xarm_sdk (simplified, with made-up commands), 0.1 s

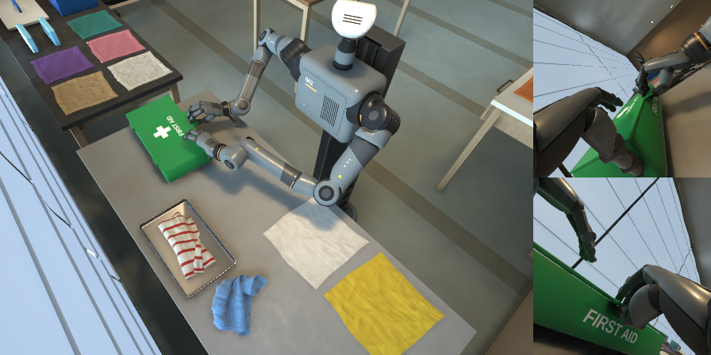R 451 -404 93, 75 -33 -57, 53 -22 82, 5, tips 14 38 121, 25 58 123, 6 61 123, -14 59 120. L 500 -269 95, 16 -62 -77, -18 75 -64, 96, tips 17 13 122, 29 -106 123, 6 -107 125, -18 -107 121. Base. Camera 893 604 1106, -40 -46 -80, -78 63 3
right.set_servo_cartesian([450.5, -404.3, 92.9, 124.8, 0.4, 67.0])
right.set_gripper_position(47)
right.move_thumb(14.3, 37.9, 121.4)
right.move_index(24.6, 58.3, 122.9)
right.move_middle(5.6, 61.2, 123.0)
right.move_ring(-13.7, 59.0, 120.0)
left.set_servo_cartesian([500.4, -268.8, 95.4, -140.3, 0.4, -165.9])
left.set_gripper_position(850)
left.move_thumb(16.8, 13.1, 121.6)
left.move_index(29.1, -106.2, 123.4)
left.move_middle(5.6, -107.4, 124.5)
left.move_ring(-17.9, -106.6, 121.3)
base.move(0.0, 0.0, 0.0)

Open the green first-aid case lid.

right.set_servo_cartesian([453.3, -399.7, 94.4, 125.9, 0.1, 67.0])
right.set_gripper_position(0)
right.move_thumb(23.5, 68.1, 106.3)
right.move_index(23.6, 43.3, 116.4)
right.move_middle(5.6, 54.0, 120.4)
right.move_ring(-13.7, 54.4, 118.3)
left.set_servo_cartesian([498.4, -276.1, 91.3, -139.1, -0.3, -165.6])
left.set_gripper_position(798)
left.move_thumb(22.3, 4.1, 123.6)
left.move_index(28.9, -106.9, 123.2)
left.move_middle(5.6, -108.0, 124.1)
left.move_ring(-17.9, -106.7, 121.3)
